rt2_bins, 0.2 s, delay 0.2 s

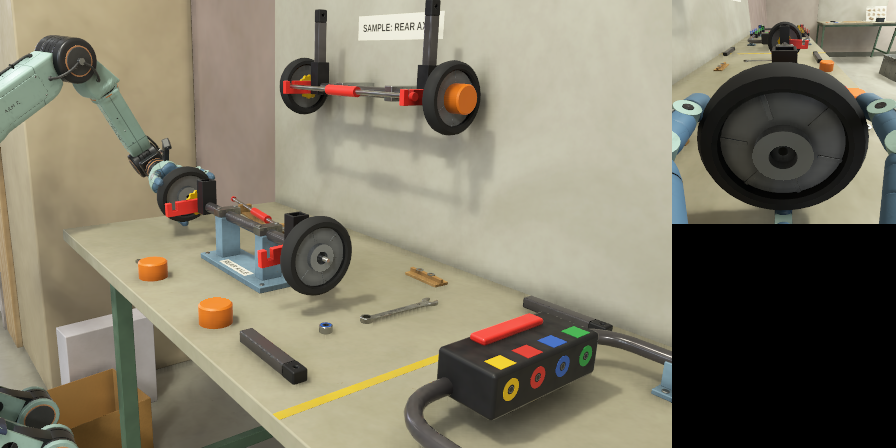R 469 -48 105, 1 -98 -19, -86 9 -50, 132, tips 0 -75 147, 64 36 147, -64 36 147. Base. Camera -113 -1438 422, 58 77 -25, 80 -59 2

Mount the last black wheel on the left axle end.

0 128 128 128 128 129 129 45 128 128 128 128 128 128 128 128 128 128 128 128
